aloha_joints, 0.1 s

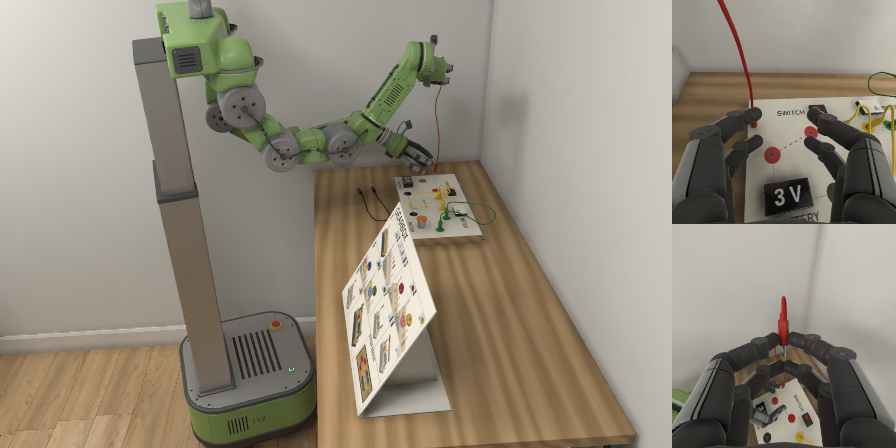R joints 2 30 44 66 79 -110 96, 706 -44 404, 57 67 -47, 76 -65 0, 6, tips 18 -11 145, 18 11 146, -18 5 145, -18 -6 145. L joints -15 -5 50 58 29 -56 95, 690 -13 101, 74 -39 -55, -40 -91 10, 50, tips 19 33 146, 18 -33 147, -18 -33 147, -18 33 147. Torso joints 682. Base. Camera -102 -1689 980, 23 83 -51, 95 -30 -5
[-0.263, -0.080, 0.867, 1.013, 0.507, -0.978, 1.659, 0.39, 0.019, 0.033, 0.146, 0.018, -0.033, 0.147, -0.018, -0.033, 0.147, -0.018, 0.033, 0.147, 0.032, 0.531, 0.768, 1.149, 1.385, -1.923, 1.669, 0.05, 0.018, -0.011, 0.145, 0.018, 0.011, 0.146, -0.018, 0.005, 0.145, -0.018, -0.006, 0.145, 0.682, 0.000, 0.000, 0.000]

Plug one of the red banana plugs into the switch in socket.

[-0.235, -0.080, 0.860, 1.019, 0.515, -0.970, 1.608, 0.39, 0.019, 0.033, 0.146, 0.018, -0.033, 0.147, -0.018, -0.033, 0.147, -0.018, 0.033, 0.147, 0.031, 0.531, 0.768, 1.149, 1.385, -1.924, 1.670, 0.00, 0.018, -0.001, 0.141, 0.018, -0.004, 0.139, -0.018, -0.008, 0.139, -0.018, 0.008, 0.138, 0.682, 0.000, 0.000, 0.000]
